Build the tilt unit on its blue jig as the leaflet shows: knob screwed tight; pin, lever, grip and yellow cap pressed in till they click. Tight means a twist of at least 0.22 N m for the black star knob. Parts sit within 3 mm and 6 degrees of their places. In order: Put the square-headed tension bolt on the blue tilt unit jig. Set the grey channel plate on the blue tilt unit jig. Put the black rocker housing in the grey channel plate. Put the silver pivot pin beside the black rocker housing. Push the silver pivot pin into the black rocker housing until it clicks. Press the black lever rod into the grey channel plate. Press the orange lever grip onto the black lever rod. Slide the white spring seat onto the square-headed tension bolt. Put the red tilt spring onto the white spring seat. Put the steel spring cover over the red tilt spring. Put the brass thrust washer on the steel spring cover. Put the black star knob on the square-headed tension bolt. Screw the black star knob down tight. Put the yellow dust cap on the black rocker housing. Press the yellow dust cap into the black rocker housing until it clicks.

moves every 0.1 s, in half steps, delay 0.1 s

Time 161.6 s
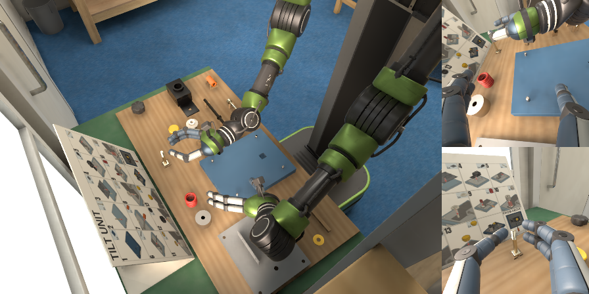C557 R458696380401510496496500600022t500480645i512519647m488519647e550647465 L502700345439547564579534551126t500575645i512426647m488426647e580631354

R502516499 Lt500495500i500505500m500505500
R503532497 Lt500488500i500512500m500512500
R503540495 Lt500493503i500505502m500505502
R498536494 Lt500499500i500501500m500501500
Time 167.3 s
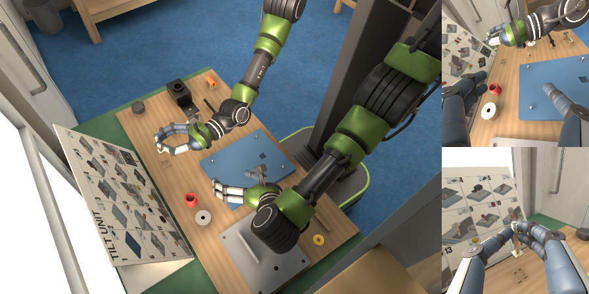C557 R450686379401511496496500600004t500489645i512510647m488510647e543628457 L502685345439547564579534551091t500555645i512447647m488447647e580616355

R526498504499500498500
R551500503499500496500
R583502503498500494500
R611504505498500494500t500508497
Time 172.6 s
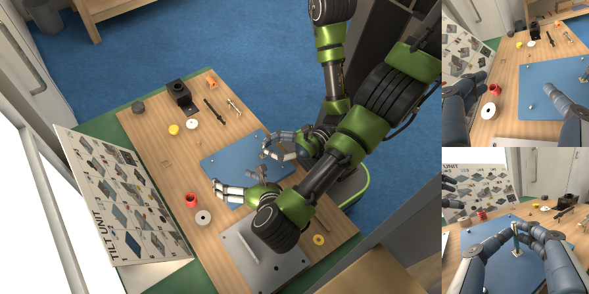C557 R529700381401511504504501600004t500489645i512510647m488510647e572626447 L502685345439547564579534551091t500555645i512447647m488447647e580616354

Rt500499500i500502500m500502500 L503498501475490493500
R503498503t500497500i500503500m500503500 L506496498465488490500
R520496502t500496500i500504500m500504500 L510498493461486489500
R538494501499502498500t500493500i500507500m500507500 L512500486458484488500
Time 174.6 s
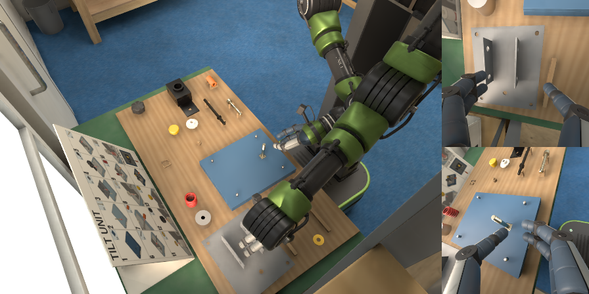C557 R539697384435572523556527578022t500480646i512519647m488519647e567632464 L520700310478597502583518553091t500555645i512447647m488447647e579616355

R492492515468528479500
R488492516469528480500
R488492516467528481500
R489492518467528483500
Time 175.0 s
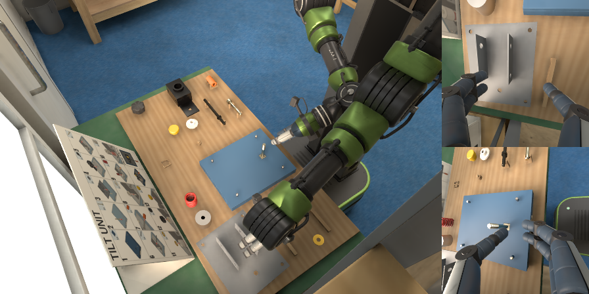C557 R538696386448584518572531562022t500480646i512519647m488519647e565633469 L520700310478597502583518553091t500555645i512447647m488447647e579616355

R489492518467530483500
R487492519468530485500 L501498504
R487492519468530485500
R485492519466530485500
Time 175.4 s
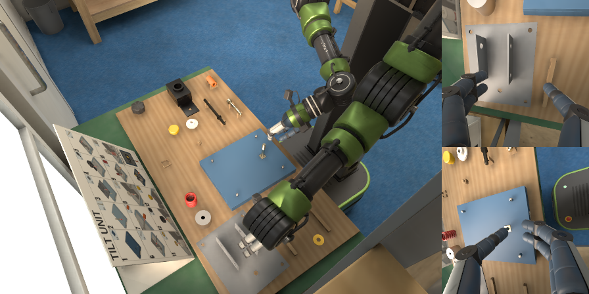C557 R536695388460591508585533541022t500480646i512519647m488519647e563634475 L520700310478597502583518553091t500555645i512447647m488447647e579616355

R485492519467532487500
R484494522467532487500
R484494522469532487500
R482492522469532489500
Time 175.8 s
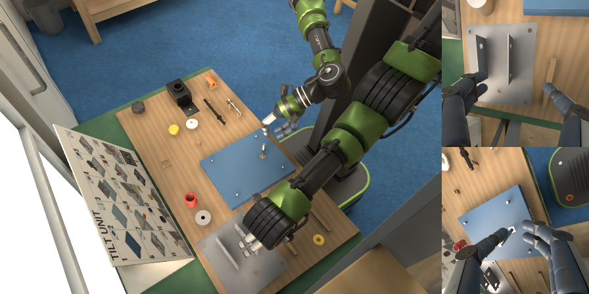C557 R534694391469595496593531518022t500480646i512519647m488519647e562635482 L520700310478597502583518553091t500555645i512447647m488447647e579616355

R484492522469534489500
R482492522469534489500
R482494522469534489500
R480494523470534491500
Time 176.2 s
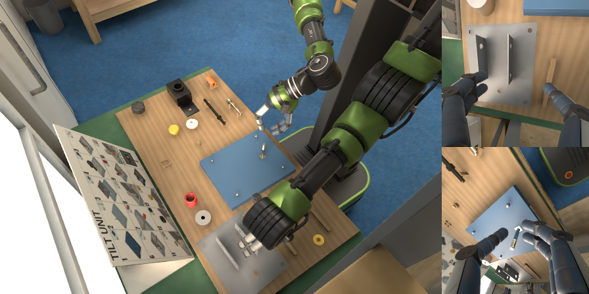C557 R530693394474595483597525493022t500480646i512519647m488519647e562635488 L520700310478597502583518553091t500555645i512447647m488447647e579616355

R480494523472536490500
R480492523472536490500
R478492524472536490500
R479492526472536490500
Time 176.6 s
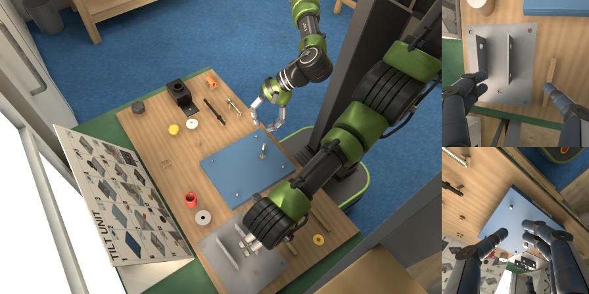C557 R527692397476593472594515469022t500480646i512519647m488519647e562635493 L520700310478597502583518553091t500555645i512447647m488447647e579616355

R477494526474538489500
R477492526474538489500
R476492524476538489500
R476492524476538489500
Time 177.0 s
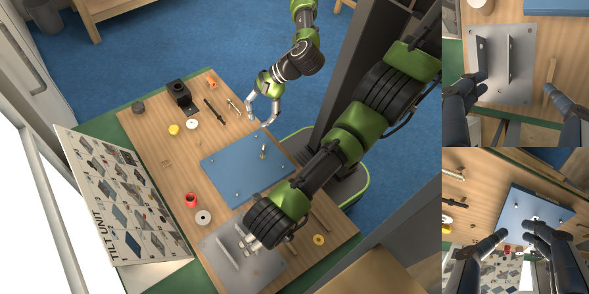C557 R523691401475589462585502447022t500480646i512519647m488519647e563634498 L520700310478597502583518553091t500555645i512447647m488447647e579616355

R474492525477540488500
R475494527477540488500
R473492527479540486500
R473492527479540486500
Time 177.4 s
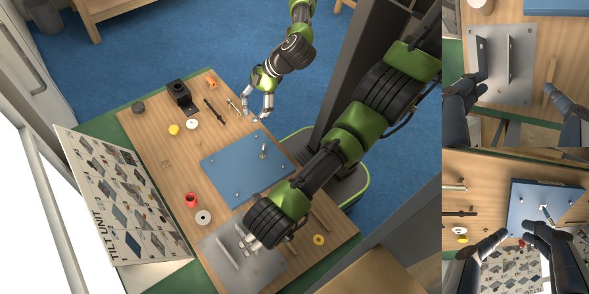C557 R518689405471585456570487430022t500480646i512519647m488519647e565634501 L520700310478597502583518553091t500555645i512447647m488447647e579616355

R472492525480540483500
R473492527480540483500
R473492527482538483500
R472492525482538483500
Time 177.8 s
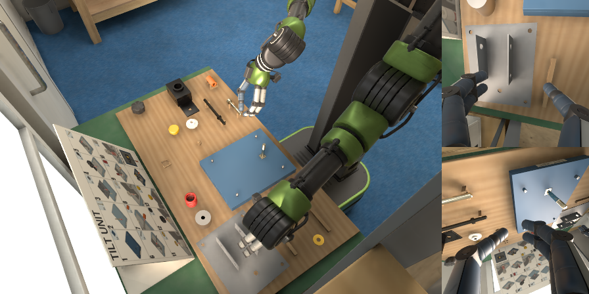C557 R513688409469583453549472418022t500480646i512519647m488519647e567633503 L520700310478597502583518553091t500555645i512447647m488447647e579616355

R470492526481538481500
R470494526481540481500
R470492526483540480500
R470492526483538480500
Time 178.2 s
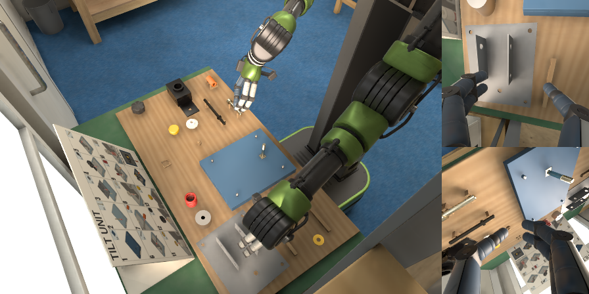C557 R507687414467581451525458413022t500480646i512519647m488519647e570633502 L520700310478597502583518553091t500555645i512447647m488447647e579616355

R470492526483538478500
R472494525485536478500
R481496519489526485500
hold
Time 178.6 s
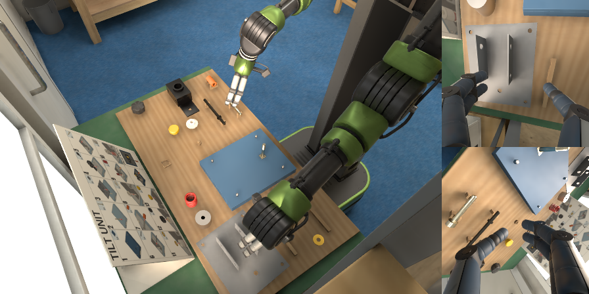C557 R502686418466580451498448415022t500480646i512519647m488519647e571633500 L520700310478597502583518553091t500555645i512447647m488447647e579616355

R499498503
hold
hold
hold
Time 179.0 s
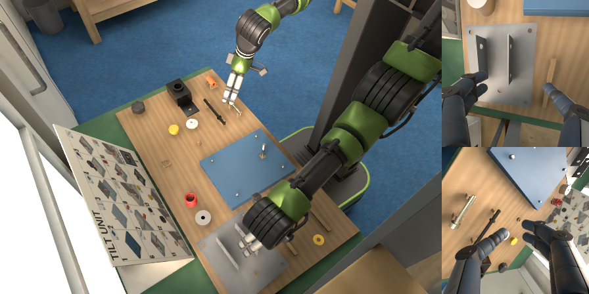C557 R501686419466580451492446416022t500480646i512519647m488519647e572633499 L520700310478597502583518553091t500555645i512447647m488447647e579616355

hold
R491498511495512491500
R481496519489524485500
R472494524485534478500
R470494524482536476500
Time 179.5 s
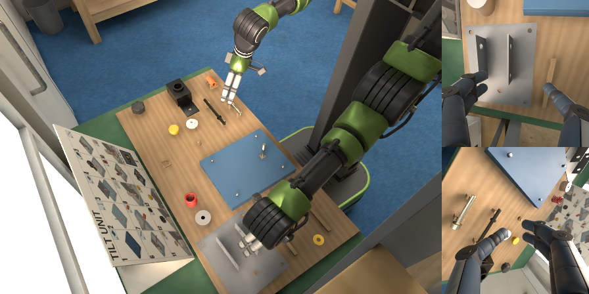C557 R499686420466581451484444418022t500480646i512519647m488519647e572633498 L520700310478597502583518553091t500555645i512447647m488447647e579616355

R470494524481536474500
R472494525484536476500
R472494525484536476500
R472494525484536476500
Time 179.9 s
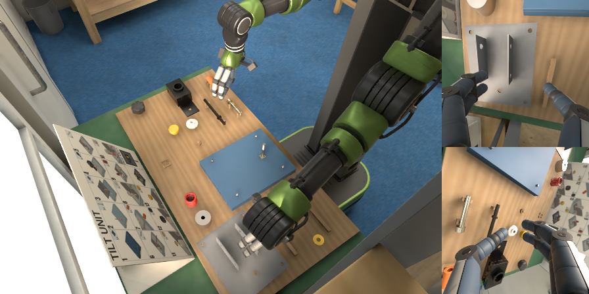C557 R494685424468580450459440431022t500480646i512519647m488519647e571634494 L520700310478597502583518553091t500555645i512447647m488447647e579616355

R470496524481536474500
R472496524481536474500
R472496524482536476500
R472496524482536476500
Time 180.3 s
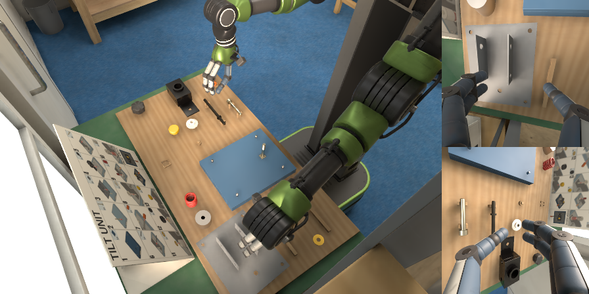C557 R489684428469580449437442448022t500480646i512519647m488519647e569634491 L520700310478597502583518553091t500555645i512447647m488447647e579616355

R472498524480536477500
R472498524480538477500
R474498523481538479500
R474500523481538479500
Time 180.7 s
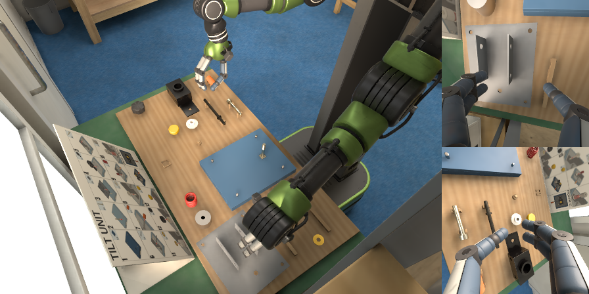C557 R483684431469578446420448471022t500480646i512519647m488519647e567635488 L520700310478597502583518553091t500555645i512447647m488447647e579616355

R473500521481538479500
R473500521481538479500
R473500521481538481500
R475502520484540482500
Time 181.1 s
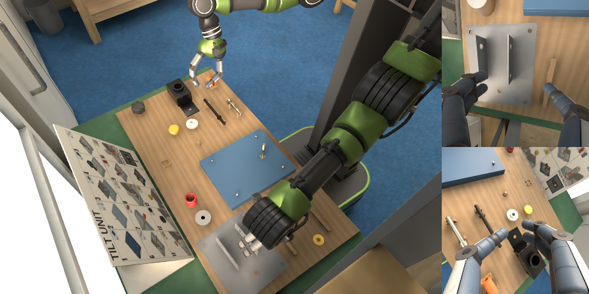C557 R478684435467577445409458496022t500480646i512519647m488519647e565635487 L520700310478597502583518553091t500555645i512447647m488447647e579616355

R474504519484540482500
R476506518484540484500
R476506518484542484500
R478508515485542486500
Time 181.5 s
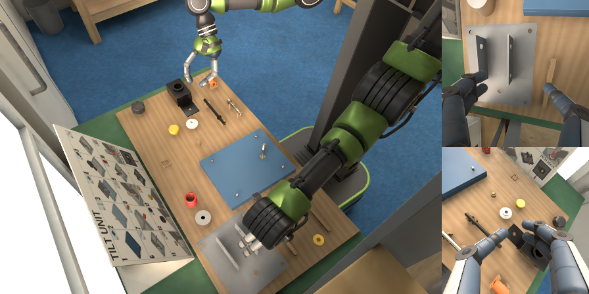C557 R473684438462575446407469522022t500480646i512519647m488519647e563635487 L520700310478597502583518553091t500555645i512447647m488447647e579616355

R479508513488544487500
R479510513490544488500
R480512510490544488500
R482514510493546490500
